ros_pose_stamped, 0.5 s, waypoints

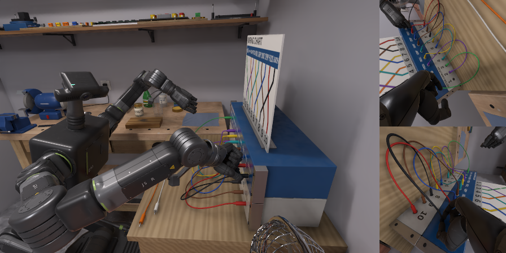R 710 -219 142, 79 -8 -60, -2 99 -16, 1, tips 18 35 106, 19 57 108, 7 46 63, -11 43 55, -22 42 51. L 540 229 196, 56 61 -56, -54 78 31, 12, tips 18 -27 107, 17 -66 108, 7 -44 74, -10 -40 66, -22 -39 60. Base. Camera 612 -694 513, -9 91 -41, 100 8 -4
right_pose: {position: {x: 0.7096, y: -0.2189, z: 0.1415}, orientation: {x: -0.046, y: 0.894, z: -0.065, w: 0.440}}
right_gripper: {position: 0.0012}
right_thumb: {thumb_x: 0.0177, thumb_y: 0.0351, thumb_z: 0.1063}
right_index: {index_x: 0.0190, index_y: 0.0570, index_z: 0.1078}
right_middle: {middle_x: 0.0066, middle_y: 0.0456, middle_z: 0.0626}
right_ring: {ring_x: -0.0106, ring_y: 0.0431, ring_z: 0.0554}
right_little: {little_x: -0.0221, little_y: 0.0416, little_z: 0.0507}
left_pose: {position: {x: 0.5403, y: 0.2287, z: 0.1957}, orientation: {x: -0.195, y: 0.860, z: 0.269, w: 0.387}}
left_gripper: {position: 0.0124}
left_thumb: {thumb_x: 0.0179, thumb_y: -0.0275, thumb_z: 0.1066}
left_index: {index_x: 0.0173, index_y: -0.0661, index_z: 0.1078}
left_middle: {middle_x: 0.0066, middle_y: -0.0436, middle_z: 0.0738}
left_ring: {ring_x: -0.0102, ring_y: -0.0401, ring_z: 0.0659}
left_little: {little_x: -0.0216, little_y: -0.0389, little_z: 0.0601}
base: {forward: 0.0000, left: 0.0000, turn_left: 0.000}

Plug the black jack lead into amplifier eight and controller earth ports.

right_pose: {position: {x: 0.7064, y: -0.2186, z: 0.1430}, orientation: {x: -0.046, y: 0.894, z: -0.066, w: 0.440}}
right_gripper: {position: 0.0000}
right_thumb: {thumb_x: 0.0201, thumb_y: 0.0546, thumb_z: 0.0937}
right_index: {index_x: 0.0224, index_y: 0.0406, index_z: 0.0973}
right_middle: {middle_x: 0.0066, middle_y: 0.0456, middle_z: 0.0627}
right_ring: {ring_x: -0.0108, ring_y: 0.0433, ring_z: 0.0550}
right_little: {little_x: -0.0222, little_y: 0.0414, little_z: 0.0513}
left_pose: {position: {x: 0.5406, y: 0.2284, z: 0.1958}, orientation: {x: -0.195, y: 0.860, z: 0.269, w: 0.387}}
left_thumb: {thumb_x: 0.0178, thumb_y: -0.0274, thumb_z: 0.1066}
left_index: {index_x: 0.0172, index_y: -0.0664, index_z: 0.1077}
left_middle: {middle_x: 0.0066, middle_y: -0.0437, middle_z: 0.0740}
left_ring: {ring_x: -0.0102, ring_y: -0.0400, ring_z: 0.0660}
left_little: {little_x: -0.0213, little_y: -0.0389, little_z: 0.0599}
